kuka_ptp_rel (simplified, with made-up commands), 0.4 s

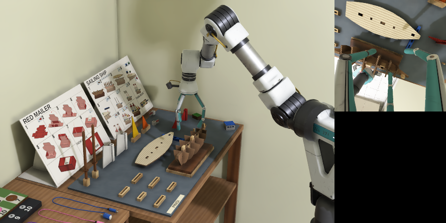R joints 157 31 88 111 43 50 -146, 131 -706 137, 6 3 -100, -92 -38 -7, 97, tips 0 -55 200, 47 28 200, -48 28 200. Torso joints 307. Base. Camera 1321 961 1118, -50 -76 -41, -84 54 1

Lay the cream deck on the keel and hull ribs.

PTP_REL {A1 -13.23, A2 2.22, A3 9.99, A4 -9.85, A5 5.50, A6 2.02, A7 20.05}
GRIP(139.1)
SET_thumb({thumb_x 0.0, thumb_y -15.4, thumb_z 0.1})
SET_index({index_x 13.5, index_y 7.4, index_z 0.2})
SET_middle({middle_x -12.4, middle_y 7.5, middle_z 0.1})
